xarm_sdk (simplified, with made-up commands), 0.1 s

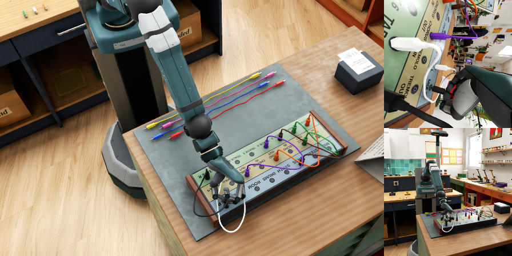R 809 63 99, 58 -47 -67, 63 78 0, 0, tips 17 36 106, 19 57 108, 6 43 74. Base. Camera 1245 -135 1147, -56 16 -81, 38 92 -7
arm.set_servo_cartesian([809.4, 62.7, 98.8, 179.8, 48.2, 141.0])
arm.set_gripper_position(0)
arm.move_thumb(17.4, 35.6, 106.2)
arm.move_index(18.8, 56.8, 108.2)
arm.move_middle(5.9, 43.1, 73.8)
base.move(0.0, 0.0, 0.0)

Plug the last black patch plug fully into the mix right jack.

arm.set_servo_cartesian([809.6, 62.2, 96.2, 179.7, 48.1, 141.0])
arm.set_gripper_position(1)
arm.move_thumb(17.4, 37.1, 106.2)
arm.move_index(18.8, 51.9, 107.7)
arm.move_middle(6.4, 43.3, 74.3)
base.move(-0.1, 0.0, 0.0)
